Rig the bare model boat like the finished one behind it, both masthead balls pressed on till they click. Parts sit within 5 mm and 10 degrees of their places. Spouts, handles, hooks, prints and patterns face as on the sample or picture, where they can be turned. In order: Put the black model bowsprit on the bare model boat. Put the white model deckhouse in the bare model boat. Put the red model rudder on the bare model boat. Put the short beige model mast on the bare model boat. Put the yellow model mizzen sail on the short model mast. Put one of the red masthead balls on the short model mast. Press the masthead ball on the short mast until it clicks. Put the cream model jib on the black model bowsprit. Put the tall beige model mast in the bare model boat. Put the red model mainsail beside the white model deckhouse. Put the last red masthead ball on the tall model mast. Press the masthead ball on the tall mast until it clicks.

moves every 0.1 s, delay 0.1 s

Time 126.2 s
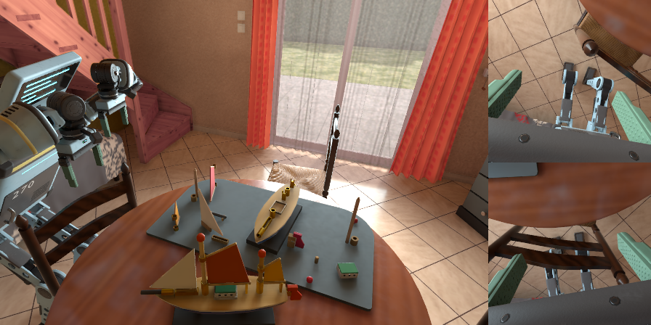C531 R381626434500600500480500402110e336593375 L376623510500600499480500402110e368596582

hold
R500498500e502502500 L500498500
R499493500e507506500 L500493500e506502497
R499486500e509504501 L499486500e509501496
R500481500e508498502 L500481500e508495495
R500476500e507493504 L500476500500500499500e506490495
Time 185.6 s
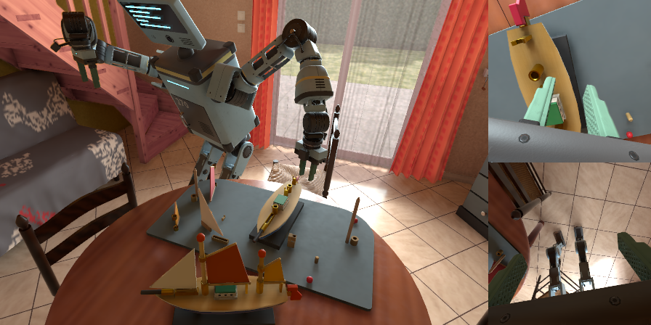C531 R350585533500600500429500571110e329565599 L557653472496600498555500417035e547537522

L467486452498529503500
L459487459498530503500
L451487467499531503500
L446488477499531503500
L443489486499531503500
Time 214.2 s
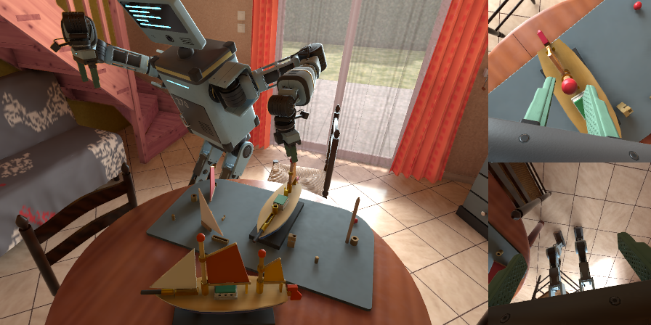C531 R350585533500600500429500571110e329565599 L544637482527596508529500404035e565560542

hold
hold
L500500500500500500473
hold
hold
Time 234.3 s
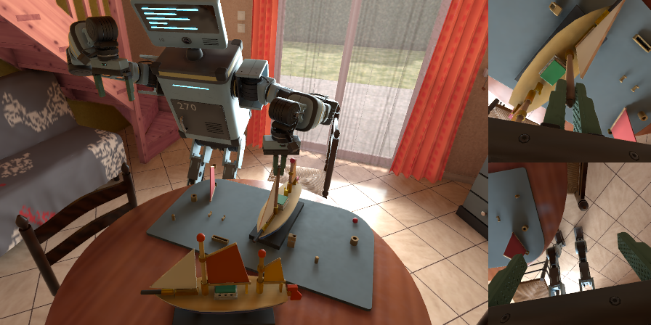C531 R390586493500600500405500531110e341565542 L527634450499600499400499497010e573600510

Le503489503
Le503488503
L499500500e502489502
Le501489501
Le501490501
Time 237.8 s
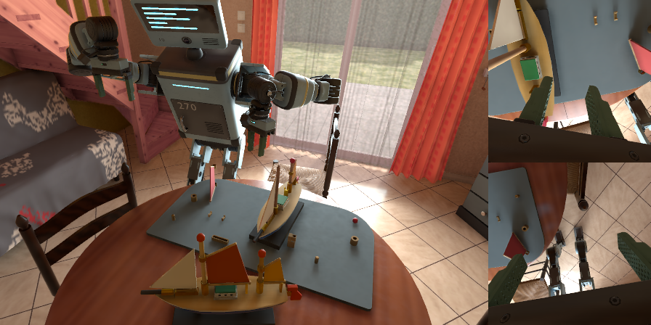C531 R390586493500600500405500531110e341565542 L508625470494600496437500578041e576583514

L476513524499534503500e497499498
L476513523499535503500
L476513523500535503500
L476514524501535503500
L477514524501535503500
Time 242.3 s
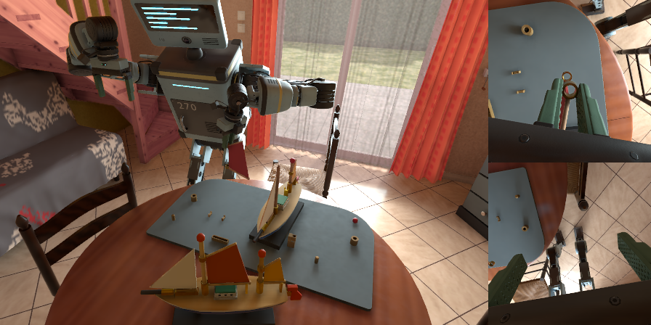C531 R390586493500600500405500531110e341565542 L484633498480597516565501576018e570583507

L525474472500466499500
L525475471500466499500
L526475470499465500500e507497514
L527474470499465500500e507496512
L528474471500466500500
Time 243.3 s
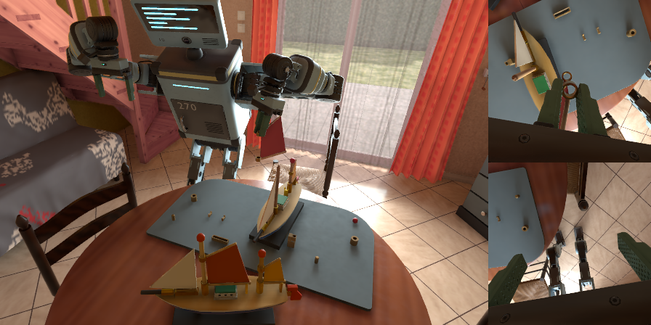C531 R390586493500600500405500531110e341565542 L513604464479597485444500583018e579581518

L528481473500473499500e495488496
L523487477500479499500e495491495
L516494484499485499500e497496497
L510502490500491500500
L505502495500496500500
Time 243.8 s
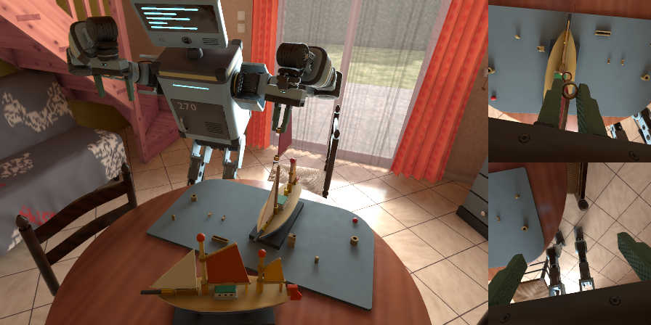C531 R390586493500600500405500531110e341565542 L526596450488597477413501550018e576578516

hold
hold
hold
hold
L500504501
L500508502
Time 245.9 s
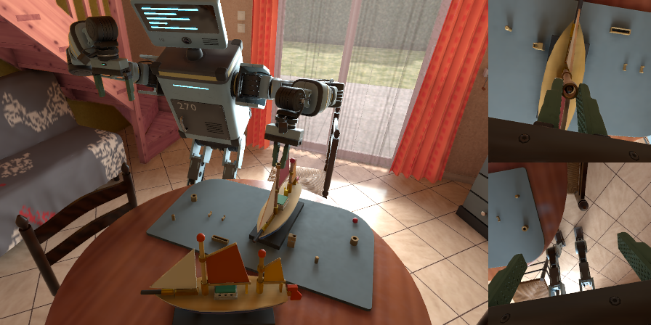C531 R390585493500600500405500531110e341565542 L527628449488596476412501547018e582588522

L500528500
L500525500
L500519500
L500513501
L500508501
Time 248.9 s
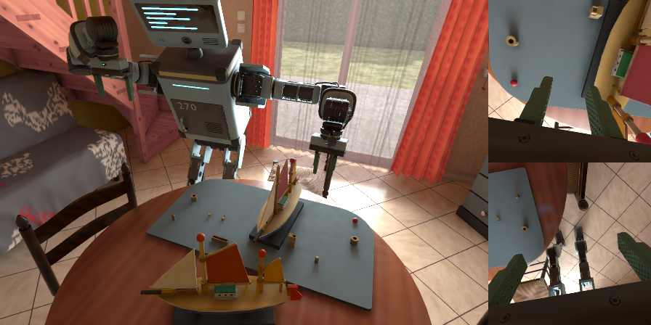C531 R390585493500600500405500531110e341565542 L568639454493599486411501546041e588595536

L546535508504499498500e500507506
L545536508504499498500e500505502
L543537508504500498500
L540541507504500498500
L536543506503499498500
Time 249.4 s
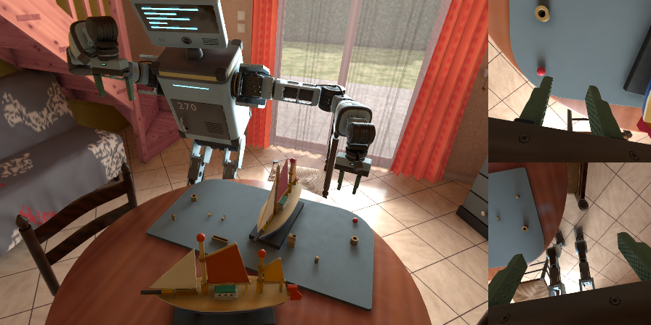C531 R390585493500600500405500531110e341565542 L593658458497600494411500545041e589597539

L532544505503499498500
L524541504502500498500
L515535502502500498500
L509528502
L504519501
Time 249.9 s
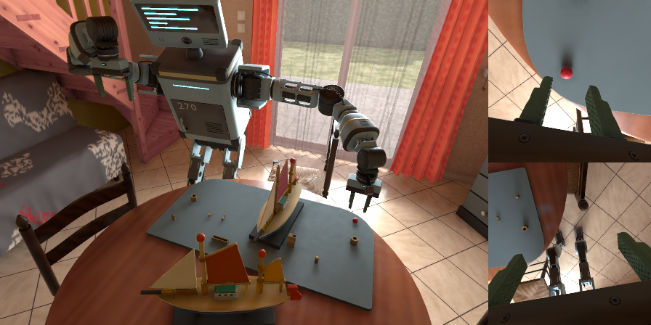C531 R390585493500600500405500531110e341565542 L606678459500600499411501545041e586597530

L501511500
L500505500
hold
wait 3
L499500500501500500500
L499500499
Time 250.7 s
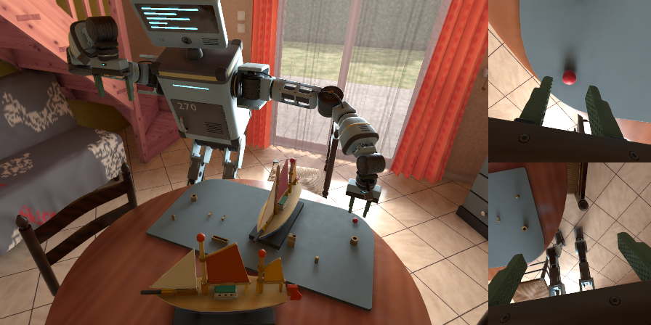C531 R390586493500600500405500531110e341565542 L607684460501600499411501545041e585597527

hold
hold
hold
L501505501
L502511502
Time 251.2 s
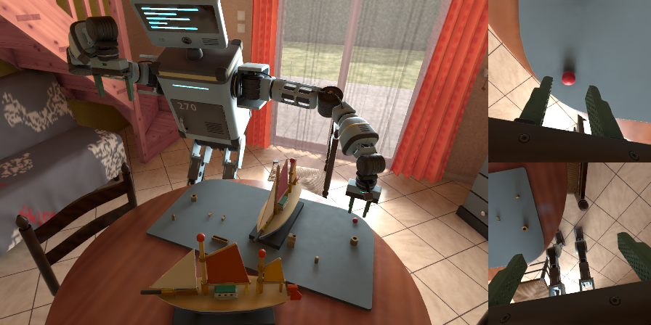C531 R390586493500600500405500531110e341565542 L607684459501600500411501545041e584597526

L502517502
L501519500
L500516499499500499500
L499512500499500499460
hold
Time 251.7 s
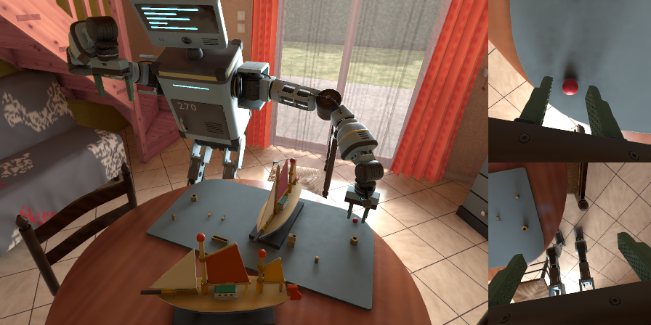C531 R390586493500600500405500531110e341565542 L608692460501600499411501545041e582599523

L500502500
hold
hold
hold
L500499500
L500494500
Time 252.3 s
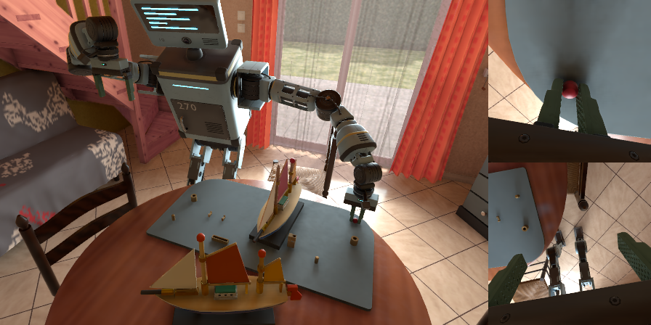C531 R390586493500600500405500531110e341565542 L608694460501600499411502545018e582600522

L499487500
L494479499
L488472498
L480465497
L473460496
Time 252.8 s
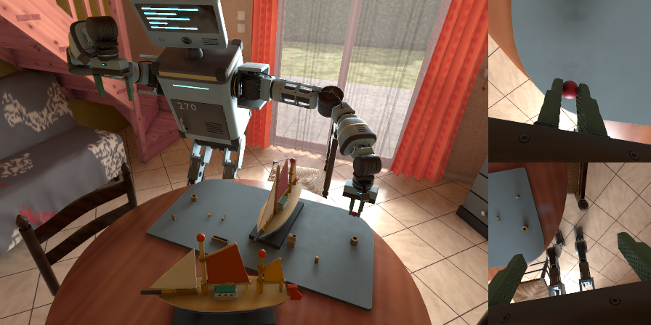C531 R390585493500600500405500531110e341565542 L605685460501600499411502545018e585597528

L467458494501501501500
L463458494
L461459493
L460461493500500500500
L459461493
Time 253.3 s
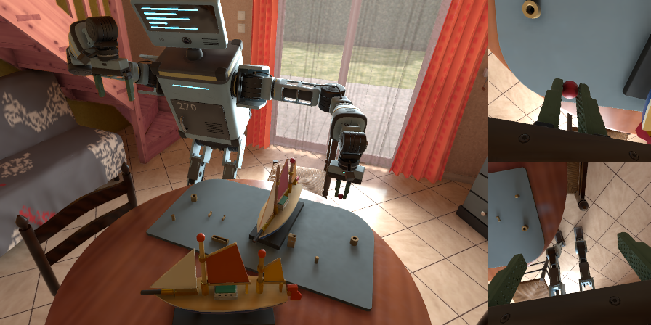C531 R390586493500600500405500531110e341565542 L585661457501600499411501545018e588596534

L459462493500501500500
L459462493
L458463493
L457463493
L457463492
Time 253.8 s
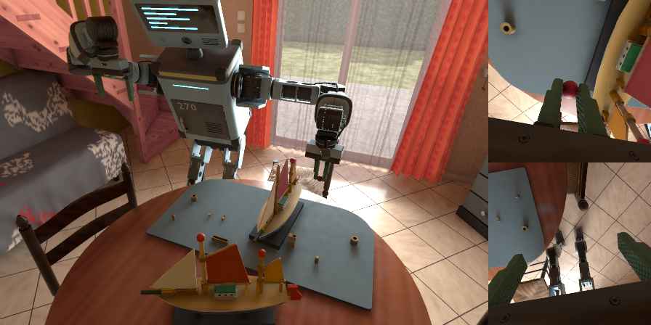C531 R390586493500600500405500531110e341565542 L562640454501600498411502546018e586593529

L457464492
L457465492
L457468493501501500500
L460472493e483485477
L465481494e485487481
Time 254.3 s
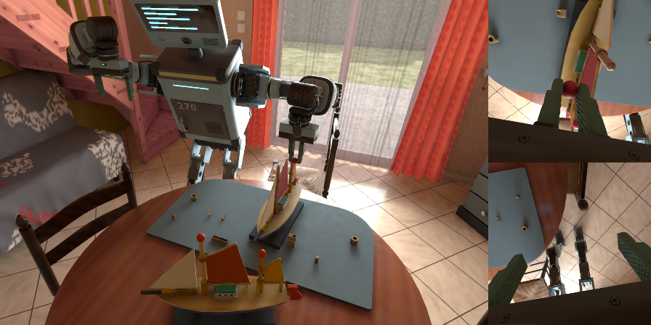C531 R390586493500600500405500531110e341565542 L538621451501600499412501547018e578587517

L472490495e488490486
L482500497
L490505498
L496506500
hold
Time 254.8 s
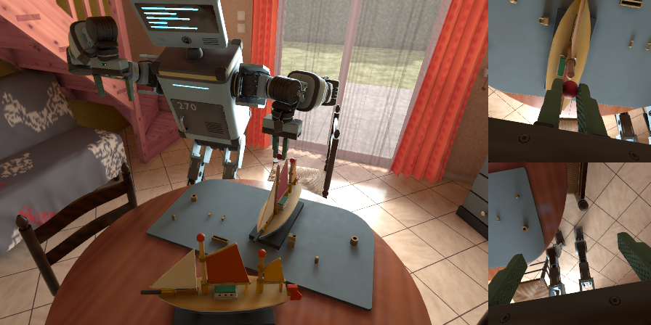C531 R390586493500600500405500531110e341564542 L527619450501600499411501546018e573583510

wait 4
L501500500
hold
hold
hold
L500506500
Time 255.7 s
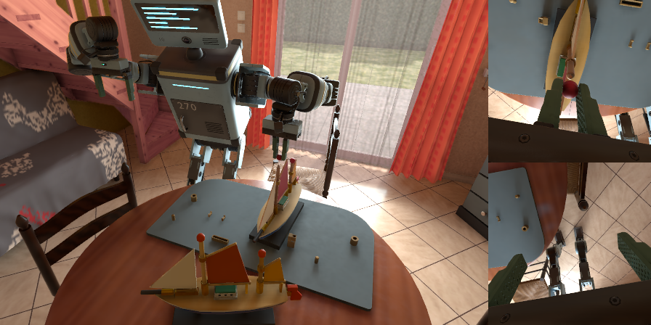C531 R390586493500600500405500531110e341564542 L528619450501600499411501547018e573583510

L499511499
L499513499
L500511499
L500510500
L500508500
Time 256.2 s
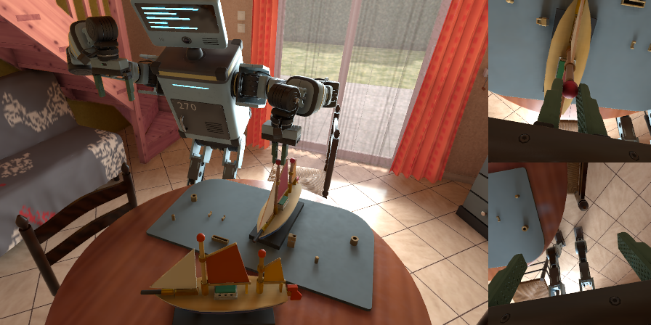C531 R390586493500600500405500531110e341564542 L527624450501600499412501547018e573584510

L500504500
hold
hold
L500502500500500501517
hold
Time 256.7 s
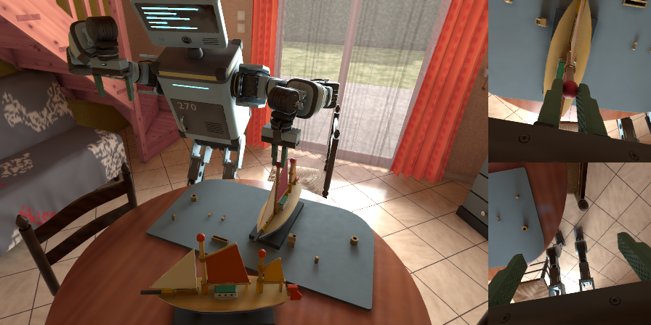C531 R390586493500600500405500531110e341564542 L527626450501600499412501547019e573585510

hold
hold
L500496500
L500489500
L500486500
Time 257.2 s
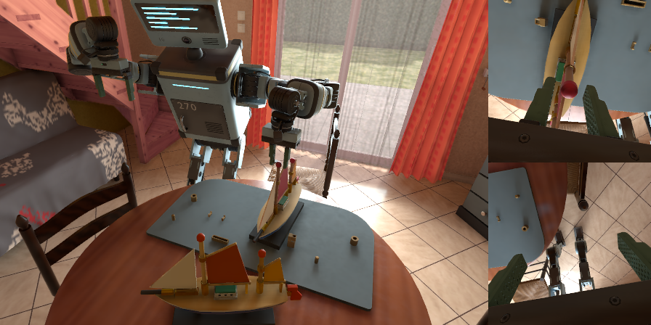C531 R390586493500600500405500531110e341564542 L527626450500600499412500547035e574585511

L500488500
L500492500
hold
hold
L500501500500500499473
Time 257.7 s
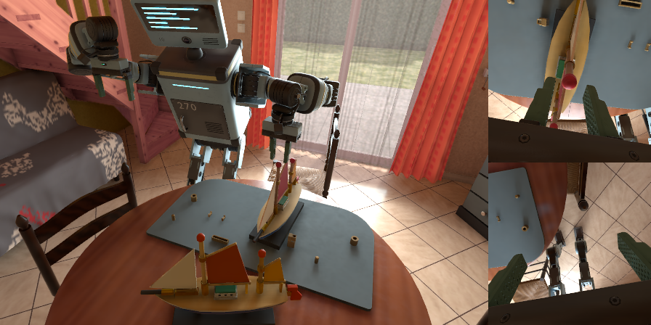C531 R390586493500600500405500531110e341564542 L527620450500600499411500547035e573584510

hold
hold
hold
hold
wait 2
L500503500
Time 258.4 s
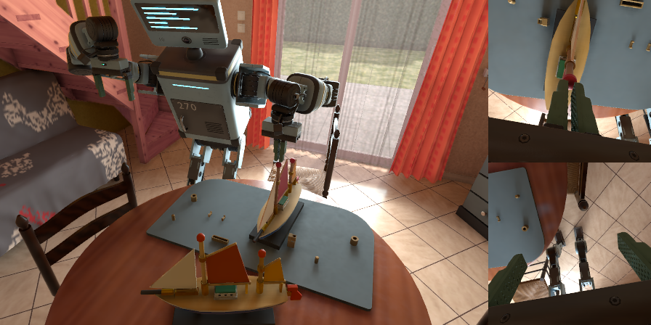C531 R390586493500600500405500531110e341564542 L527621450501600499412501547006e573584510

L500506500
L500509500
L500510500
L500514500
L501518500
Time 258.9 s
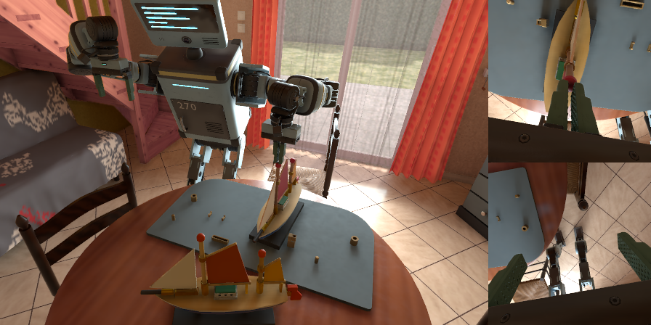C531 R390585493500600500405500531110e341564542 L527622450501600498412501547006e573584510

L502521500
L502523500502500500500
L503524499
hold
L503524500
hold
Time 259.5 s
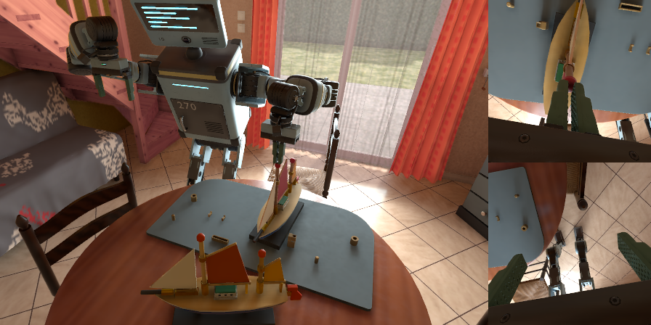C531 R390586494500600500405500531110e341565542 L526623450500600496412502547006e573585510

hold
L502506501
Re500499501 L499490500e496492497
L489481496
L477477495500500500540
L464481493500500500540
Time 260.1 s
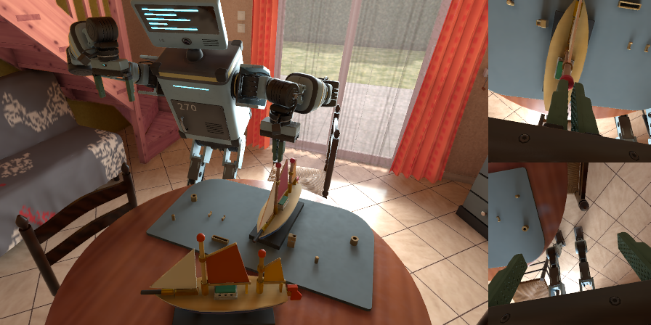C531 R390586493500600501405500531110e341565542 L525619449500600499411501547006e571582509

L456485488500500500540
L452488485500500500540
L451491486500500500530
L457493489e469489480
L465496491e474490485
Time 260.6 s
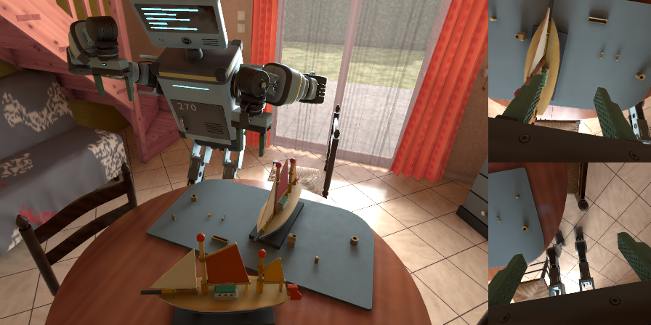C531 R390585493500600500405500531110e341564542 L501611444501600499411501547069e555576496

L477500493
L486505496
L494505498
hold
hold
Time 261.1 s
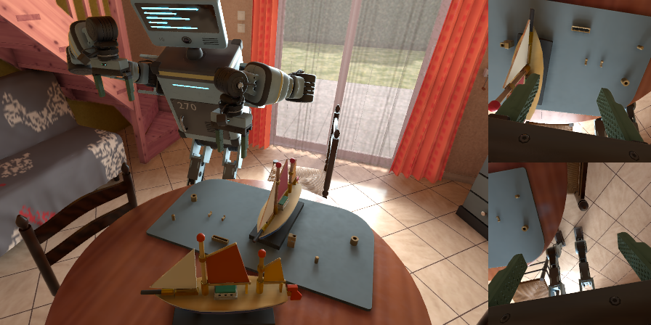C531 R390586493500600500405500531110e341564542 L490611442501600499412501547071e546574491

hold
hold
hold
hold
hold
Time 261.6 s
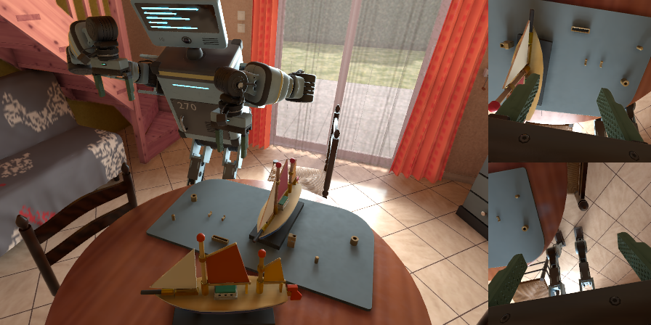C531 R390585493500600500405500531110e341564542 L490611442501600499412501547071e546574491

hold
hold
hold
hold
hold
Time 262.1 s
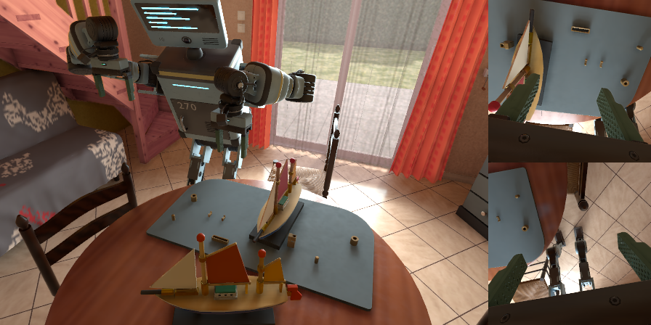C531 R390585493500600500405500531110e341564542 L490611442501600499412501547071e546574491

done
